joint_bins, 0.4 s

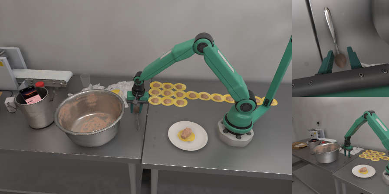R joints -36 37 95 41 71, 428 307 50, 10 7 -99, 57 81 12, 36. Camera -291 827 822, 61 -50 -61, -64 -77 -1

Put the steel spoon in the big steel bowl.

129 144 115 144 130 83
